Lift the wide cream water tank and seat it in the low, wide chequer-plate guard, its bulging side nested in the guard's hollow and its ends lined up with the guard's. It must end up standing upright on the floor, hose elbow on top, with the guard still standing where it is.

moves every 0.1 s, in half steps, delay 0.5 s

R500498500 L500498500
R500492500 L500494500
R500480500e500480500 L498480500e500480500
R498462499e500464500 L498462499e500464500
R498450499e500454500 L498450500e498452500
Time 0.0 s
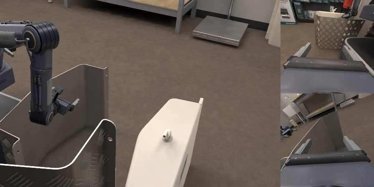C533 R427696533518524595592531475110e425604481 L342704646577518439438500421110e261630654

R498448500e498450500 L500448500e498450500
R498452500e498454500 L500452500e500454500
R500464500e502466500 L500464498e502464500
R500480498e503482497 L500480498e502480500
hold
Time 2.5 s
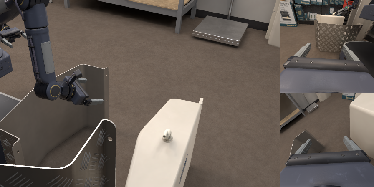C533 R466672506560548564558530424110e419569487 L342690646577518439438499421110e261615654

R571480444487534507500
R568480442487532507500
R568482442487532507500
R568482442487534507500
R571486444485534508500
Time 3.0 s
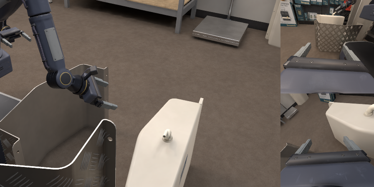C533 R485667492572558538530524408110e418563493 L342690646577518439438499421110e261615654

R571490444486534510500
R567494446488532509500
R565496447487530507500
R557502455489528505500
R549508463491524504500
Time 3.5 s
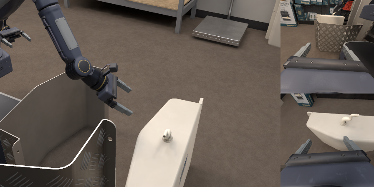C533 R502663478575565512503515401110e419562497 L342690646577518439438499421110e261615654

R537512474493518504500
R523512486495512503500
R515508492496508501500
R505504497
hold
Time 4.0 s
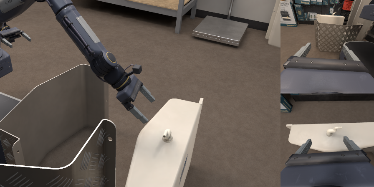C533 R519663465570570485475504403110e426569503 L342690646577518439438499421110e261615654

hold
hold
hold
R498496499
hold
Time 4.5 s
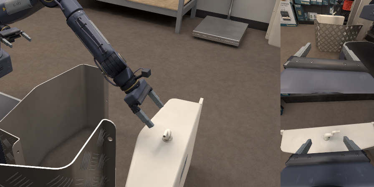C533 R524665462567571477467501406110e432577510 L342690646577518439438499421110e261615654

R496496499
hold
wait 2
R503504497
R511514493
R521532486
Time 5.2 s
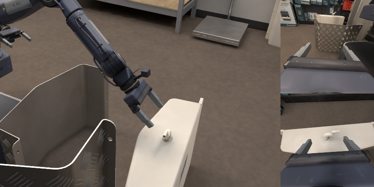C533 R523665462567571477467500406110e432577510 L342690646577518439438499421110e261615654

R533544482498500500500
R538548480
R541546484
R537540485
R534534488500502500489
R526526489
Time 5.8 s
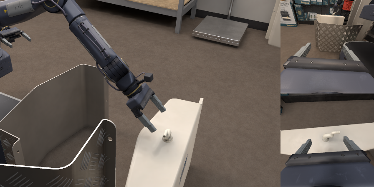C533 R528672459567571477467500406110e436586510 L342690646577518439438499421110e261615654

R521522493500500498478
R513512495
R507508496
hold
R504500509502498500460
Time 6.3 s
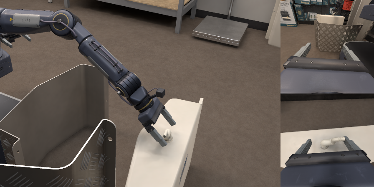C533 R537682456566571476466499406110e439604509 L342690646577518439438499421110e261615654

R504500509502498500460
R507500519502498500460
R509500520502498500490
R510500522502498500490
R510500522502498500490
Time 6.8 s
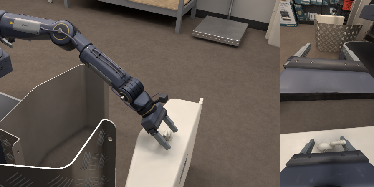C533 R539684453566570475466499406083e439613507 L342690646577518439438499422110e261615654

hold
hold
hold
R507500521
hold
hold
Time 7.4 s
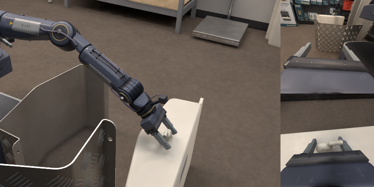C533 R539684452566571475466499406075e439613506 L342690647577518439438499421110e261615654

hold
R500498500500500500500
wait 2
L498498499
R498498499 L500498498
hold
R497498497
hold
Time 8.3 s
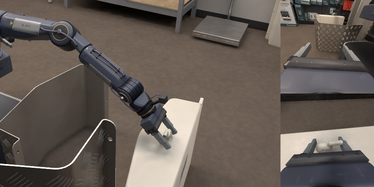C533 R539684453566571475466499406075e439613506 L342690647577518439438499421110e261615654

R498498500
hold
R499498502
hold
R498498500500500500532
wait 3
R500496500
hold
hold
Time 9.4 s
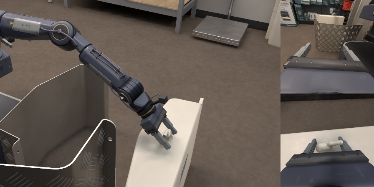C533 R539684453566571475466499406075e439613506 L342690646577518439438499422110e261615654

R499498511
R499500521502498500500
R500500518
hold
hold
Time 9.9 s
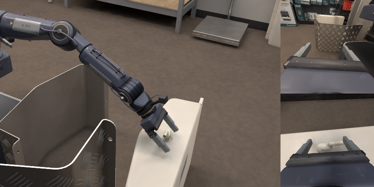C533 R539684453566571475466499406107e439613506 L342690647577518439438499421110e261615654

R500498500500500500460
R500498500500500500460
R498498499500500500460
hold
R498496499500500500460
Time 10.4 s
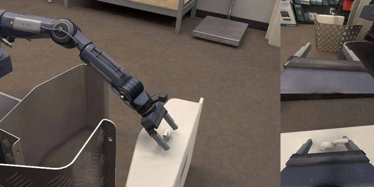C533 R539685456566571476466500406107e439611508 L342690646577518439438499421110e261615654

R498496500500500500460
R500496500500500500460
R500498500500500498460
R498498499500500498460
R498498500500500500460
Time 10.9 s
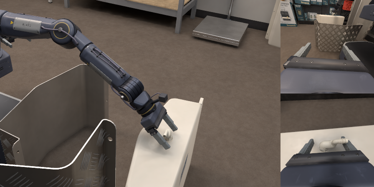C533 R539685456566571476466500406080e439612507 L342690646577518439438499421110e261615654

R498498500500500502490
R498498500500498500490
R498498500498498500490
hold
hold
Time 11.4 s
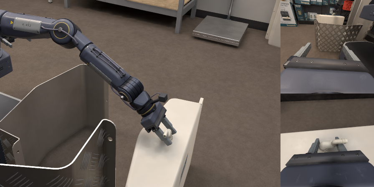C533 R539685455567570476466500406053e439611507 L342690646577518439438499421110e261615654

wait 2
R498492500
R498486500
R498480500
R498474500
R498466500
R498460500
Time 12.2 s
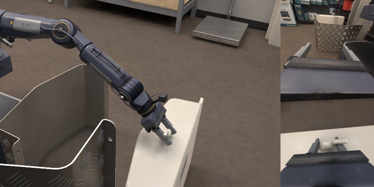C533 R539685456567570476466500406053e439611507 L342690646577518439438499421110e261615654

R500456500
R500450500
R502442500
R504436499
R506426499497498497500
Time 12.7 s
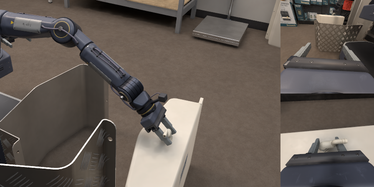C533 R539685456567571476466500406053e439610508 L342690646577518439438499421110e261615654

R506422499
R499404502
R500406502
R502408501
R502426501
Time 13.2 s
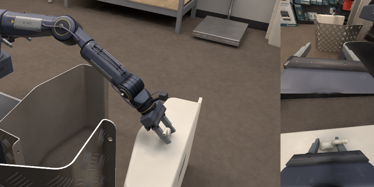C533 R538683456564573477467499406053e439608509 L342690646577518439438499421110e261615654

R500436502
R500438500
R500444498
hold
hold
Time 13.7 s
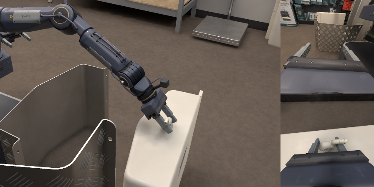C533 R538671456565572476467498406053e439599511 L342690646577518439438499421110e261615654

hold
hold
R500458500503500495500
hold
hold
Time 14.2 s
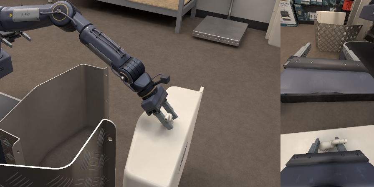C533 R538667456565572476467499406053e438596511 L342690646577518439438499421110e261615654

R500456500501500494500
hold
hold
R499458504
R496458507
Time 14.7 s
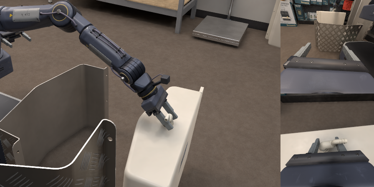C533 R538667456565572477467499406053e438596511 L342690646577518439438499421110e261615654

R488458511503500495500
R482456513
R474456519
R467456525503500495500
R460458530
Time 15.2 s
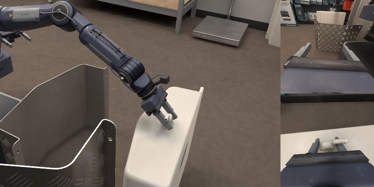C533 R538667456565572476467499406053e438596511 L342690646577518439438499421110e261615654

R453460534503502497500
R446462538
R440462540503504495500
R448464533e463432482
R462466522503502497500e467450475
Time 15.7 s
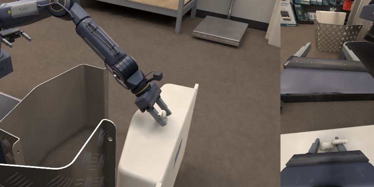C533 R532667461566572477467500406053e437587514 L342690646577518439438499421110e261615654

R473468517e467474432
R475464516e464476412
R478456518e461478415
R475450523502502493500e464480431
R458458529e469480456
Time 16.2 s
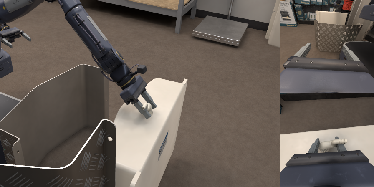C533 R519667470565572476465500406053e430571513 L342690646577518439438499421110e261615654

R434470549505502495500e468476471
R416474562503504497500e467472481
R409474566e470470497
R409476564506504499500e477472506
R410478561504502499500e482478509
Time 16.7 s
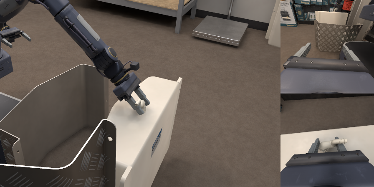C533 R511666475565571474463500407053e420565494 L342690646577518439438499421110e261615654

R414476560e476464520
R417476555501500496500e479468522
R420478553e482474517
R429478544501502496500e486482512
R435480539e489486513
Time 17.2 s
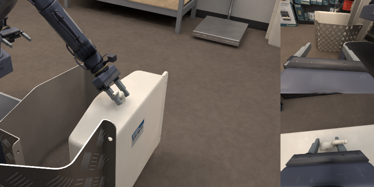C533 R491667489564572472460501409053e414560491 L342690647577518439438499421110e261615654

R442480533e491488513
R446480530e493490512
R451480528e493490512
R460482522e492490510
R467480516e490488509
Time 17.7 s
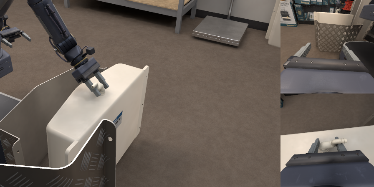C533 R469668503563572472458501409053e411555493 L342690646577518439438499421110e261615654

R474478513e490488509
R482476509e490488509
R489478505e490488509
Re487486507
R492476502501500496500
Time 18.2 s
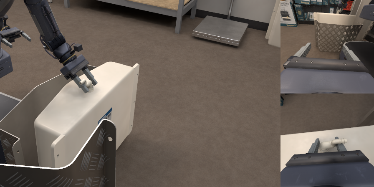C533 R459669508564572471459501409053e412556494 L342690646577518439438499421110e261615654

hold
hold
hold
hold
hold
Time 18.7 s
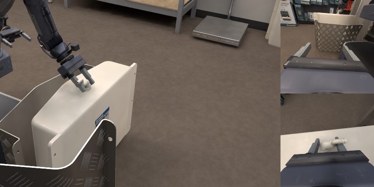C533 R457669510564571471459501409053e413556494 L342690646577518439438499421110e261615654

R496474501
hold
hold
hold
hold
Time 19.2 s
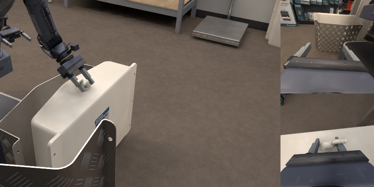C533 R457669510564571471459501409053e413556494 L342690646577518439438499421110e261615654

hold
R491476504
R483476508
R472478513
R461482516503502497500
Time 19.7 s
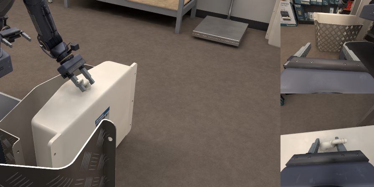C533 R457669510564571471459501409053e413556494 L342690646577518439438499421110e261615654

R446486522
R437488528
R430490532
R430492532502500500500
R433494529e530536513
